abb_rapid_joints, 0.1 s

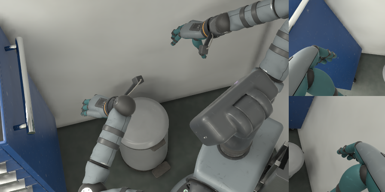R joints 11 134 -37 133 80 -15 45, 344 -343 831, 0 0 -100, 100 0 0, 96, tips 15 -12 123, 21 106 124, 4 106 125, -13 107 122, -28 104 102. L joints 74 20 -74 107 41 -97 76, 467 1 807, 0 0 -100, -100 0 0, 96, tips 15 12 123, 21 -106 124, 4 -106 125, -13 -107 122, -28 -104 102. Torso joints 571. Camera 26 383 2027, 27 -37 -89, -86 -51 -4
T_ROB_R: MoveAbsJ [11.1,133.9,-36.7,132.8,80.4,-15.1,45.0], vmax, fine, tool0;
T_ROB_R: g_MoveTo 96.0;
T_ROB_R: Set_thumb [14.9,-12.0,123.1];
T_ROB_R: Set_index [21.1,105.6,124.2];
T_ROB_R: Set_middle [3.9,106.3,125.3];
T_ROB_R: Set_ring [-12.6,106.7,121.6];
T_ROB_R: Set_little [-28.2,104.3,102.2];
T_ROB_L: MoveAbsJ [74.1,20.4,-73.8,107.1,41.3,-97.2,76.1], vmax, fine, tool0;
T_ROB_L: g_MoveTo 96.0;
T_ROB_L: Set_thumb [15.1,12.0,123.1];
T_ROB_L: Set_index [21.1,-105.7,124.2];
T_ROB_L: Set_middle [4.0,-106.2,125.3];
T_ROB_L: Set_ring [-12.5,-106.9,121.5];
T_ROB_L: Set_little [-28.1,-104.4,102.2];
Set_torso [570.7];

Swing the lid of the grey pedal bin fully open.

T_ROB_R: MoveAbsJ [10.9,134.0,-36.5,132.7,81.0,-15.1,44.6], vmax, fine, tool0;
T_ROB_L: MoveAbsJ [74.0,20.4,-73.8,107.0,41.3,-97.1,76.0], vmax, fine, tool0;
